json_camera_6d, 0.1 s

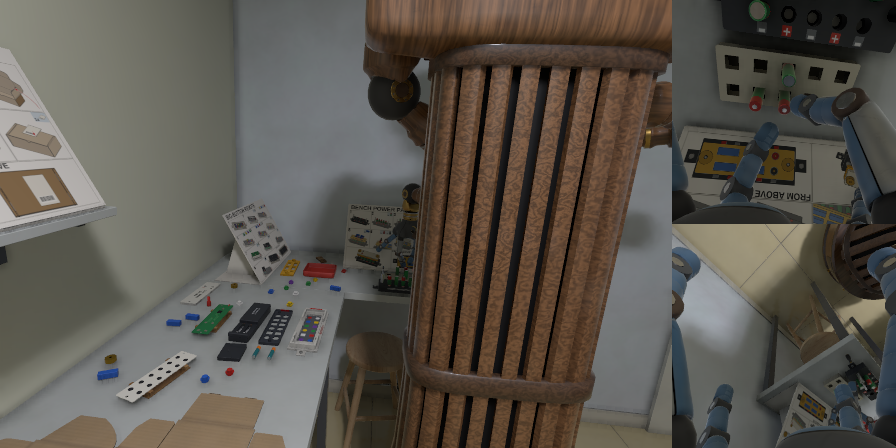R 740 12 1259, -4 97 22, -100 -6 8, 195, tips 0 -110 179, 109 0 179, 0 109 179, -109 0 179. L 291 155 1483, -4 97 23, -70 14 -70, 25, tips 0 22 179, 145 0 159, 0 -22 179, -146 0 158. Base. Camera 553, 4 -97 -23
{"right": {"position": [0.740, 0.012, 1.259], "rotation": [-0.086, 0.221, -0.972, -0.996, -0.057, 0.075], "gripper": 0.195, "thumb": [0.000, -0.110, 0.179], "index": [0.109, 0.000, 0.179], "middle": [0.000, 0.109, 0.179], "ring": [-0.109, 0.000, 0.179]}, "left": {"position": [0.291, 0.155, 1.483], "rotation": [0.714, 0.188, -0.675, -0.699, 0.139, -0.701], "gripper": 0.025, "thumb": [0.000, 0.022, 0.179], "index": [0.145, 0.000, 0.159], "middle": [0.000, -0.022, 0.179], "ring": [-0.146, 0.000, 0.158]}, "base": [0.000, 0.000, 0.000]}

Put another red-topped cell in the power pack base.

{"right": {"position": [0.740, 0.012, 1.259], "rotation": [-0.086, 0.221, -0.972, -0.996, -0.057, 0.075], "gripper": 0.195, "thumb": [0.000, -0.110, 0.179], "index": [0.109, 0.000, 0.179], "middle": [0.000, 0.109, 0.179], "ring": [-0.109, 0.000, 0.179]}, "left": {"position": [0.290, 0.159, 1.483], "rotation": [0.713, 0.189, -0.676, -0.700, 0.139, -0.700], "gripper": 0.025, "thumb": [0.000, 0.022, 0.179], "index": [0.146, 0.000, 0.158], "middle": [0.000, -0.022, 0.179], "ring": [-0.145, 0.000, 0.158]}, "base": [0.000, 0.000, 0.000]}
